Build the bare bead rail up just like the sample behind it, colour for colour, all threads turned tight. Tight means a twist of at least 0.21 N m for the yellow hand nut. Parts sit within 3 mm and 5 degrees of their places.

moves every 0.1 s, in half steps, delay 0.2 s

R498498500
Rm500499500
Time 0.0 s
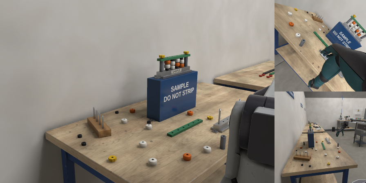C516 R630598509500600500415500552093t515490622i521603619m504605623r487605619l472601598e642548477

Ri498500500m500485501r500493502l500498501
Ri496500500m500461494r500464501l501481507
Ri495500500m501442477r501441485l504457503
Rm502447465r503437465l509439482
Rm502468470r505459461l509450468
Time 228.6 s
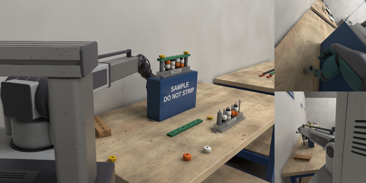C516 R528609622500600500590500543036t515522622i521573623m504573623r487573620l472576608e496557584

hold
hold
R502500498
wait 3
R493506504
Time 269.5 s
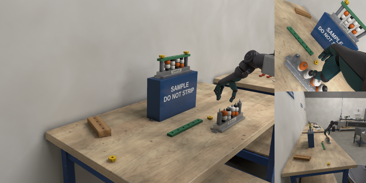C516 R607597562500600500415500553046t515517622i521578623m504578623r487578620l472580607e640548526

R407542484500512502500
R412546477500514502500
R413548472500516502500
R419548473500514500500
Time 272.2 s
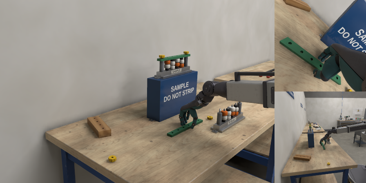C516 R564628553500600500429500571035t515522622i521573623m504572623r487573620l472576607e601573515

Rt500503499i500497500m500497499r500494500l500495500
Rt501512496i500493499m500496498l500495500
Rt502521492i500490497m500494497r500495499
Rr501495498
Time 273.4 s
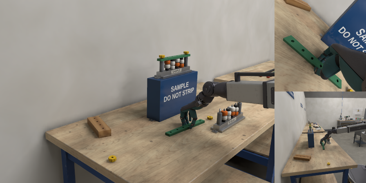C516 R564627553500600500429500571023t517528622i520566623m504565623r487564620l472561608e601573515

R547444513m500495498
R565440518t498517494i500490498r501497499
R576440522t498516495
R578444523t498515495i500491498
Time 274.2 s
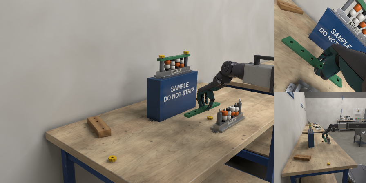C516 R587605559500600500429500571023t516527622i521566623m504565623r487564620l472561608e621554519

R584454522500500498500t500519494i500490498m500495499
R588468521t500520493
R583490518m501494498
R573508516t499518494
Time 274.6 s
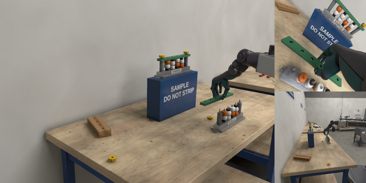C516 R605593564499600500429499570023t515527622i521566623m504566623r487565620l472561608e636544523

R549518511
R522520506t499517494i499491498m500495498
R507514503
Rt499516495
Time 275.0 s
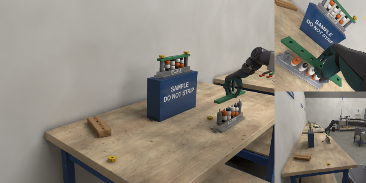C516 R621593567499600500429500570023t515528622i521566623m504566623r487565620l472561608e649545525

hold
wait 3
R498500500
hold
R498500500
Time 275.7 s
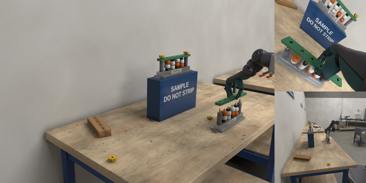C516 R622595567500600500429500570023t515527622i520566623m504566623r487565620l472561608e649546526

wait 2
R498506498498496500500
R497514496498492500500
R498518498498492500500
R498518502
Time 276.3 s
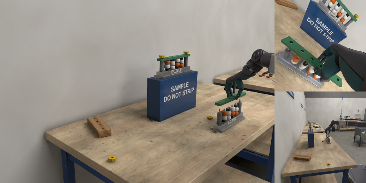C516 R621595567500600500428500570023t515527622i520566623m504566623r487565620l472561608e649546526

R499518506
R500516508
R499512504
R500508500
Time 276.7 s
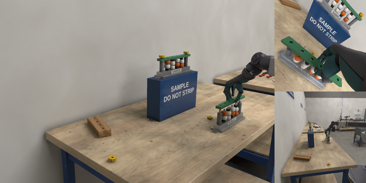C516 R621600567500600499425501567023t515527622i520566623m504566623r487565620l472561608e649550527

hold
hold
hold
R498504500
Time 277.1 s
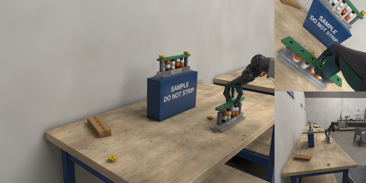C516 R621602567500600499425501567023t515527622i520566623m504566623r487565620l472561608e649551527

R498510500
R500512502
R500512502
R500510502
R498510500
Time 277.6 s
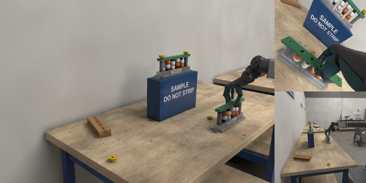C516 R621603567500600499425501567023t515527622i520566623m504566623r487565620l472561608e649553527

hold
hold
hold
R500502502t499509497i500495499m500498499r500498499
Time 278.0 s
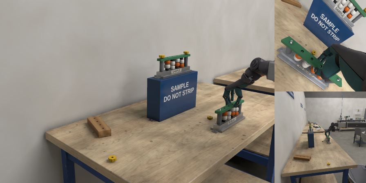C516 R621605567500600499425501567023t515527622i520566623m504566623r487565620l472561608e649554527

Rt500501500i500499500m500501500r500501500
Rt500499500i500501500l500501500
Rm500501500r500501500
Rt500499500i500501500m500501500r500501500l500502500
Ri500501500m500501500r500502500l500502500
Rt500495500i500505500m500505500r500505500l500506500
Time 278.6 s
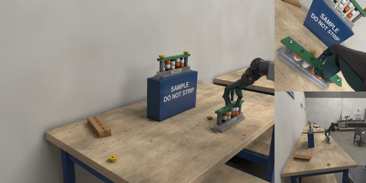C516 R621606567500600499425501567026t515526622i521567623m504567623r487566620l472561608e649555527

Rt500493500i500507500m500508500r500509500l500510500
Rt500495500l500512500
Rl500510499
hold
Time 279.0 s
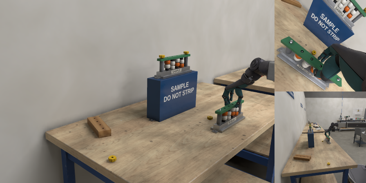C516 R621606567500600499425501567037t515521622i521573623m504573623r487573620l472569608e649555527

R500498500
R500486500e500486498
R500472500t500501500e498470498
R498464502e498464500
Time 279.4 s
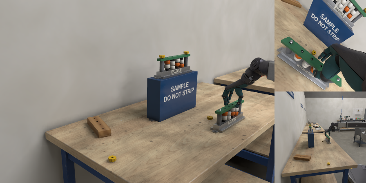C516 R621605567500600499425501567041t515519622i521575623m504575623r487576620l472577607e649554527

R498470502e498470500
R500486502
hold
R500500500
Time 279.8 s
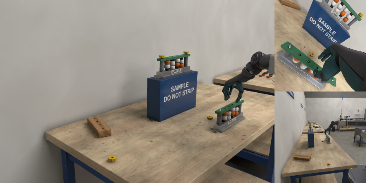C516 R621599567500600499425501567040t515520622i521575623m504575623r487576620l472577607e649548527

hold
hold
R498492502
R498482502
R500478502
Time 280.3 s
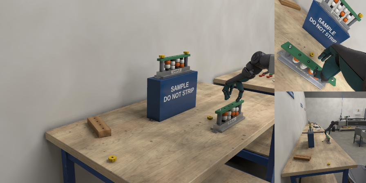C516 R621598567500600499425501567040t515520622i521575623m504575623r487576620l472577607e649547527

R500482500
R500490500
hold
hold
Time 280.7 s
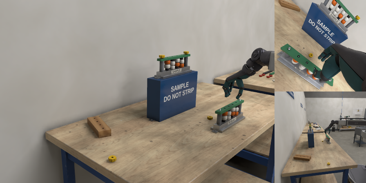C516 R621594567500600499425500567040t515520622i521575623m504575623r487576620l472577607e649544527

R498500502
hold
Rt500497500i501505500m500501500r501499499
Rt500488501i502514499m501509501r501489497l501495500
Rt500480501i502523498m501520501r502472486l504477497
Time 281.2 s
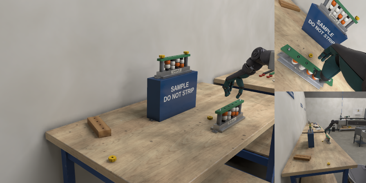C516 R621594567500600499425501567040t515520622i521575623m504575623r487576620l472577607e649543527

Rt500474500i502523497m502526500r503461469l507464483
Ri502516497m502521499r503469466l508464470
Rt500488498r502484474l505478471
Rr501494486l503490478
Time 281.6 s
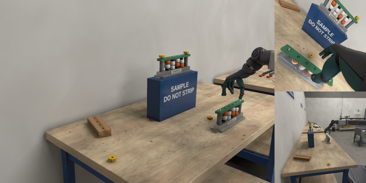C516 R621594567500600499425501567077t515502624i523596621m505593624r489549607l476556605e649543527

Rr501497493l502497492
R498498500t500501500i500498501m500499500l502498494
R493492495t500505500i500495501m500495499
R482486489t500508500i500492502m500492499r500500499
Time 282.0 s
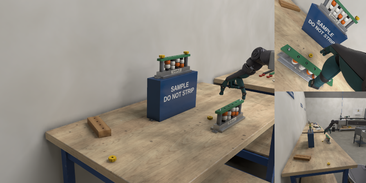C516 R621594567500600499425501567093t515491622i524603619m506604623r491533581l480533575e649543527

R456490474t500510500i500491503m500490500
R433498458t500511500m500489500
R417506449t500511500i500493501m500489500
R410512444t500511500i500492501m500489500
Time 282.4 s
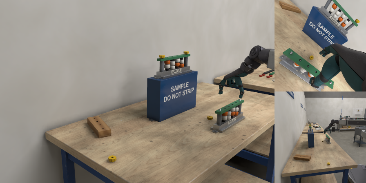C516 R618592565500600499425501567086t515497622i524597621m506598623r492531578l481532571e645542524

R407516443t500509500i500490501m500489500
R407516443t500507500m500495500
R409518442500498500500t500505500i500495500m500495500
R410518444t500505500m500496500
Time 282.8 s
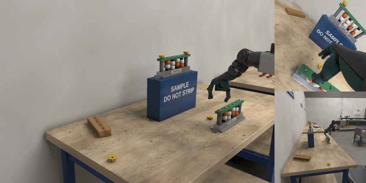C516 R597594551500600499426501567059t515511622i524586623m506584623r492531578l481532571e629544513

R410516444t500501500
R407516443i500496500
R407516443t500501500
R407516443500498502500t500499500i500499500m500499500
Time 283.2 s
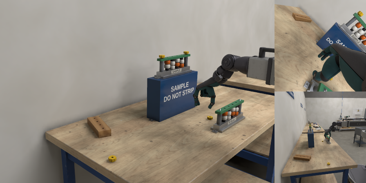C516 R576598538501600499425501566048t515517622i524581623m506578623r492531578l481532571e613547502

R410516444t500508499i499496500m500495499r500499498l501500498
R410516444t500501500i500499500m500501500r500500499l501500500
R409516442t500504500i500497500m500498500l501500500
R409516442t500498500i500501500m500503500
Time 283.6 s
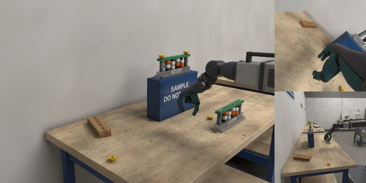C516 R556601525501600500425501566045t515517622i524578623m506576623r492531578l482532571e596550492

R409518442m500501500
R410518444
R410518444500498502500
R410516444
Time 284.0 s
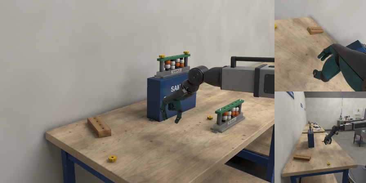C516 R536605512501600500425501566043t515519622i524577623m506577623r492531578l482532570e579553482

R410516444
R410516444
R410516444
R410516444498498500500
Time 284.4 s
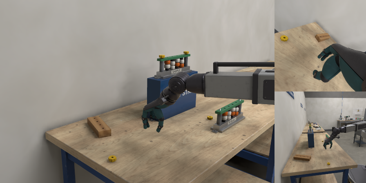C516 R515609499501600500424500565044t515518622i523577623m506577623r492531578l482532570e561556472

R409518442
R412518444
R419520449500498502500
R428522455
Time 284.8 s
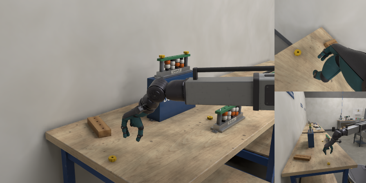C516 R495613486501600500424501565044t515518622i523577623m506577623r492531578l482532570e542559462

R449522469
R473518485
R491510496
R500504500
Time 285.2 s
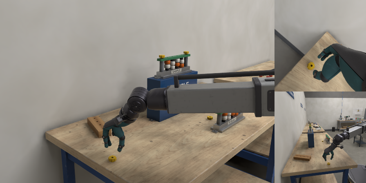C516 R479618476501600500423500564044t515518622i523577623m506577623r492531578l482532570e527564454

hold
hold
R500498502
hold
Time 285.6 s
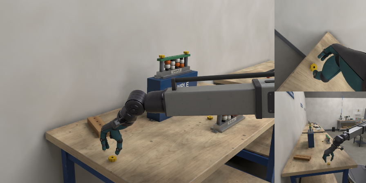C516 R478619475500600500423500564044t515518622i523577623m506577623r492531578l482532570e526565454

R502498502
hold
hold
R501498504
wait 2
R502510500
R502522500
R502530500
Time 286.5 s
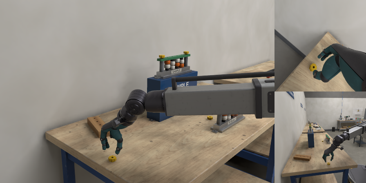C516 R478619476500600500423500564044t515518622i523577623m506577623r492531578l482532570e526565454

R502532502t500502500i500497500m500499500
R502526502t500505500i500494500m500495500
R500520502t500508500i500491500m500492500
R500510502t500511500i500494500m500490500
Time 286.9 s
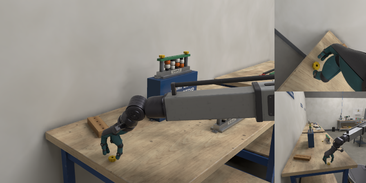C516 R479625475500600500423500564044t515518622i523577623m506577623r492531578l482532570e526570454

Rt500509500i500494500m500496500
Rt500503500i500495500m500496500
Ri500497500m500499500
Rt501508497i499494498m500494498r500499497l501500498
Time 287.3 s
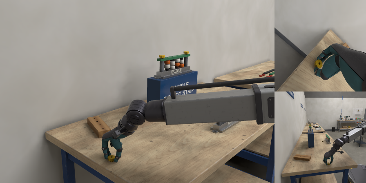C516 R479628475500600500423500564025t515528622i523568623m506568623r492531578l482532570e526573454

Rt502516494i499493498m500492497r500499496l502499496
Rt502515495m500493497r500499496
Rt501515495i499491498m499492497r500499496l502499496
Rr500499496l501499496
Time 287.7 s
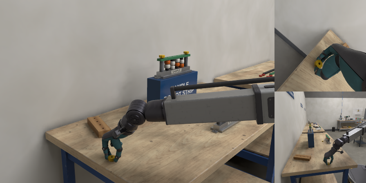C516 R479628475500600500423500564023t515529621i523566623m506566622r492531576l482532569e526573454

Rt501515495i499490498r500499496l501499496
R500498502t501516495r500499496l501499496
R500488502m500492498r500499496l501500497
R505478503500498500500t501517495r500499496l501500497
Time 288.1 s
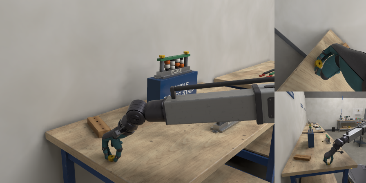C516 R479628475500600500423500564022t515529621i524566623m506566622r492530572l483530563e526573454

R519474513500490500500t502517494i499490498r500499496
R538474525500480500500t502518494m500491497r500499496l500501498
R563476539500472500500
R581478549500470500500
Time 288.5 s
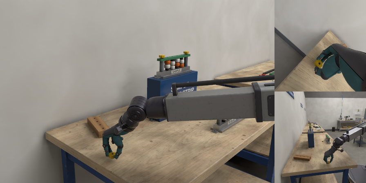C516 R480624476500600500421500562022t515529621i524566623m506566623r492528568l483530559e528569455

R588476554500468500500i498489497r499500498l500501499
R588478554500468498500r499501498
R588480556500468498500t502517494i498490498
R588480556500468500500m500492497r500501498l501500500
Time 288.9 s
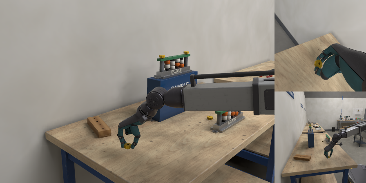C516 R494619484500600500411500545022t515529621i524566623m506566623r492528566l483530558e546565467

R588480554500470500500
R588480554500470498500
R588482554500468498500
R588482556500466498500t501515495
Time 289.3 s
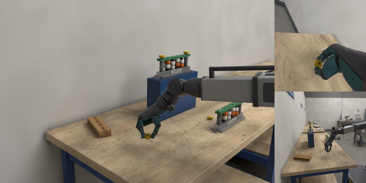C516 R516614497499600501402499520022t515529621i524566623m506565623r492529564l483531557e565561482

R588480556500468498500i499491498m500493497
R588480556500468498500
R588482556500466498500
R589482558500466498500
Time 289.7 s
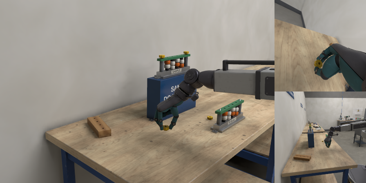C516 R535610509499600500400500495022t515529621i524566623m506565623r492529564l483531557e581557497

R586482556500466498500
R586480556499468496500
R586480556499470496500
R588478556499470496500
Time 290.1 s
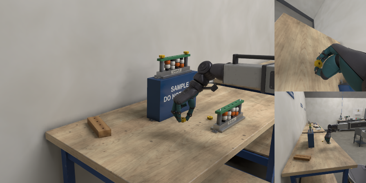C516 R552606520499600501404499473022t515529621i524566623m507566622r492529564l483531557e595553513

R588474552500472498500
R588472552500474498500
R588472552499476496500
R585472550499478496500
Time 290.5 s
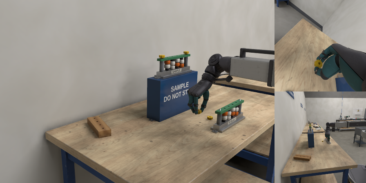C516 R573600532499600500414499449022t515529621i524566623m507566622r492529564l483531557e608549528

R581476547499480496500t502516495i498490498m499492497
R572484543499480496500
R549496529499484496500
R526506517500490498500
